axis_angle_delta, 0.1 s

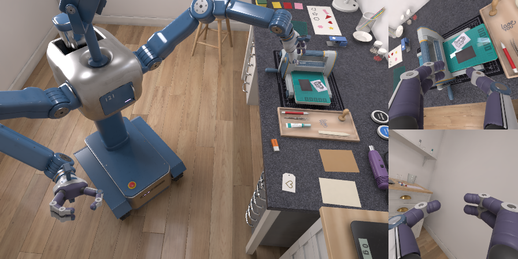R 622 -338 280, 96 -3 28, -13 -92 36, 39, tips 0 -31 131, 12 26 131, -12 26 131. L 545 728 217, 27 55 -79, 41 -81 -42, 40, tips 0 33 145, 12 -24 146, -12 -24 146. Camera 1023 -292 1002, -47 39 -79, 64 77 0

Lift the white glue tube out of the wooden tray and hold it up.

right position: 0.1 2.0 1.0; rotation: -0.93 -0.28 0.24 9.3; gripper: 3.8; thumb: 0.0 -0.3 0.3; index: 0.0 -0.3 -0.1; middle: 0.0 -0.3 -0.1
left position: 4.5 -2.5 -2.2; rotation: 0.33 -0.94 -0.02 5.8; gripper: 3.1; thumb: 0.0 -0.8 0.0; index: 0.0 0.0 0.1; middle: 0.0 0.0 0.1
